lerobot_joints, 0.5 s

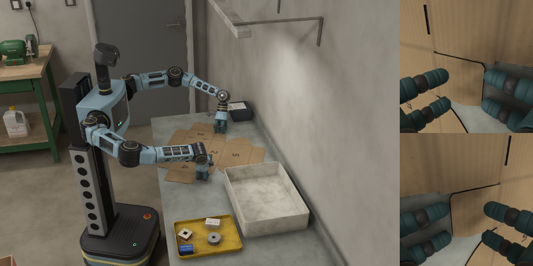R joints 88 36 -99 70 -61 64 117, 582 -125 6, 3 50 -87, 4 86 50, 33, tips 19 -24 109, 19 25 109, -19 25 109, -19 -24 109. L joints 95 36 -115 54 -41 70 92, 597 213 6, -2 -50 -86, 5 86 -51, 33, tips 19 25 109, 19 -25 109, -19 -25 109, -19 25 109. Torso joints 635. Base. Camera 903 -1667 1222, -18 83 -53, 98 20 -2
{"right_j1.pos": 87.9, "right_j2.pos": 36.3, "right_j3.pos": -98.9, "right_j4.pos": 69.6, "right_j5.pos": -61.3, "right_j6.pos": 63.5, "right_j7.pos": 117.3, "right_grip.pos": 29, "right_thumb_x.pos": 18.6, "right_thumb_y.pos": -24.3, "right_thumb_z.pos": 109.1, "right_index_x.pos": 18.6, "right_index_y.pos": 24.6, "right_index_z.pos": 109.1, "right_middle_x.pos": -18.6, "right_middle_y.pos": 24.6, "right_middle_z.pos": 109.1, "right_ring_x.pos": -18.6, "right_ring_y.pos": -24.4, "right_ring_z.pos": 108.9, "left_j1.pos": 94.8, "left_j2.pos": 35.6, "left_j3.pos": -115.4, "left_j4.pos": 53.9, "left_j5.pos": -41.5, "left_j6.pos": 70.2, "left_j7.pos": 92.3, "left_grip.pos": 30, "left_thumb_x.pos": 18.6, "left_thumb_y.pos": 24.6, "left_thumb_z.pos": 109.0, "left_index_x.pos": 18.6, "left_index_y.pos": -24.8, "left_index_z.pos": 109.3, "left_middle_x.pos": -18.6, "left_middle_y.pos": -24.8, "left_middle_z.pos": 109.3, "left_ring_x.pos": -18.6, "left_ring_y.pos": 24.6, "left_ring_z.pos": 109.0, "t1.pos": 635.4, "forward.pos": 0.0, "left.pos": 0.0, "turn_left.pos": 0.0}

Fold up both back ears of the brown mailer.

{"right_j1.pos": 89.3, "right_j2.pos": 35.1, "right_j3.pos": -98.6, "right_j4.pos": 69.9, "right_j5.pos": -61.3, "right_j6.pos": 64.2, "right_j7.pos": 119.4, "right_grip.pos": 31, "right_thumb_x.pos": 18.5, "right_thumb_y.pos": -24.8, "right_thumb_z.pos": 110.2, "right_index_x.pos": 18.6, "right_index_y.pos": 24.9, "right_index_z.pos": 109.2, "right_middle_x.pos": -18.6, "right_middle_y.pos": 24.9, "right_middle_z.pos": 109.2, "right_ring_x.pos": -18.6, "right_ring_y.pos": -24.9, "right_ring_z.pos": 109.2, "left_j1.pos": 96.7, "left_j2.pos": 35.5, "left_j3.pos": -115.3, "left_j4.pos": 56.2, "left_j5.pos": -41.8, "left_j6.pos": 70.1, "left_j7.pos": 94.9, "left_grip.pos": 30, "left_thumb_x.pos": 18.6, "left_thumb_y.pos": 25.2, "left_thumb_z.pos": 109.2, "left_index_x.pos": 18.6, "left_index_y.pos": -24.9, "left_index_z.pos": 109.3, "left_middle_x.pos": -18.6, "left_middle_y.pos": -24.9, "left_middle_z.pos": 109.3, "left_ring_x.pos": -18.6, "left_ring_y.pos": 25.5, "left_ring_z.pos": 109.1, "t1.pos": 635.1, "forward.pos": -0.2, "left.pos": 0.0, "turn_left.pos": 0.0}
